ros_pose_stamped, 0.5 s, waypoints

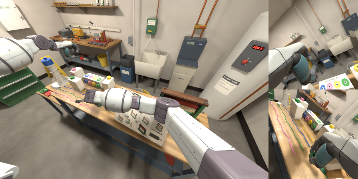R 573 395 91, 0 2 -100, 95 31 1, 15, tips 22 40 152, 34 75 154, 9 76 155. L 819 634 405, 42 -5 -91, -90 10 -42, 16, tips 24 -33 133, 25 -84 135, 8 -54 93. Base. Camera 143 14 727, 71 12 -69, 16 -99 0
right_pose: {position: {x: 0.5729, y: 0.3951, z: 0.0910}, orientation: {x: -0.589, y: -0.808, z: -0.010, w: 0.008}}
right_gripper: {position: 0.0150}
right_thumb: {thumb_x: 0.0221, thumb_y: 0.0398, thumb_z: 0.1525}
right_index: {index_x: 0.0340, index_y: 0.0745, index_z: 0.1544}
right_middle: {middle_x: 0.0085, middle_y: 0.0760, middle_z: 0.1547}
left_pose: {position: {x: 0.8189, y: 0.6340, z: 0.4052}, orientation: {x: -0.650, y: 0.729, z: -0.160, w: 0.143}}
left_gripper: {position: 0.0157}
left_thumb: {thumb_x: 0.0243, thumb_y: -0.0331, thumb_z: 0.1334}
left_index: {index_x: 0.0255, index_y: -0.0839, index_z: 0.1351}
left_middle: {middle_x: 0.0085, middle_y: -0.0543, middle_z: 0.0930}
base: {forward: 0.0000, left: 0.0000, turn_left: 0.000}

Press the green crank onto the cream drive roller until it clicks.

right_pose: {position: {x: 0.5640, y: 0.3807, z: 0.2826}, orientation: {x: -0.600, y: -0.795, z: -0.079, w: 0.040}}
right_gripper: {position: 0.0003}
right_thumb: {thumb_x: 0.0256, thumb_y: 0.0718, thumb_z: 0.1403}
right_index: {index_x: 0.0308, index_y: 0.0577, index_z: 0.1484}
right_middle: {middle_x: 0.0077, middle_y: 0.0587, middle_z: 0.1463}
left_pose: {position: {x: 0.8184, y: 0.6333, z: 0.4052}, orientation: {x: -0.650, y: 0.729, z: -0.160, w: 0.143}}
left_gripper: {position: 0.0161}
left_thumb: {thumb_x: 0.0245, thumb_y: -0.0321, thumb_z: 0.1333}
left_index: {index_x: 0.0254, index_y: -0.0840, index_z: 0.1350}
left_middle: {middle_x: 0.0085, middle_y: -0.0545, middle_z: 0.0927}
base: {forward: 0.0001, left: -0.0001, turn_left: 0.000}
